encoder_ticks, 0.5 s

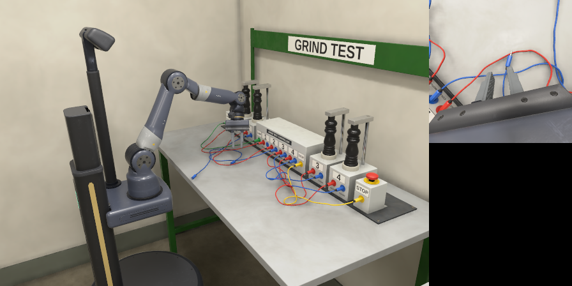R joints -2 36 72 -21 87 125, 512 -65 930, -22 -37 -90, -87 49 1, 28. Torso joints 395. Base. Camera -246 -1477 1581, 38 85 -37, 90 -43 -5
2026,2456,2864,1805,3038,3475,28,395,0,0,2048

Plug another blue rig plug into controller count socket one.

2081,2488,2867,1890,3088,3739,28,395,0,0,2048
